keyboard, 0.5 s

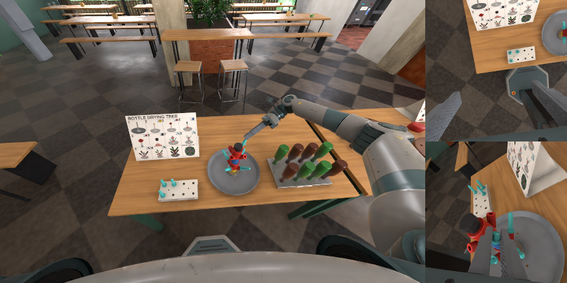R 183 566 503, -75 60 -28, 17 59 79, 14. L -385 95 289, 0 100 0, 100 0 7, 128. Base. Camera 818, 0 77 64, 100 0 0

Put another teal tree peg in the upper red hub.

R> a4 f6 s4 x14
